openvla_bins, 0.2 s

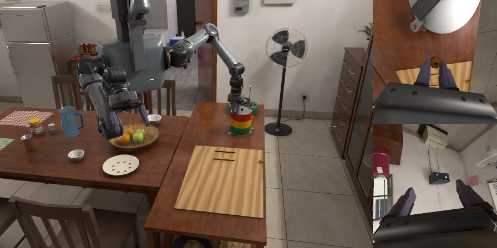R -187 5 1141, 37 86 -34, 89 -23 38, 94. L 321 -80 2154, 4 89 46, 86 20 -47, 23. Base. Camera 1144, -3 -89 -46

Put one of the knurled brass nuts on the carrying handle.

128 128 128 128 128 128 255 121 99 147 127 110 118 0 128 128 128
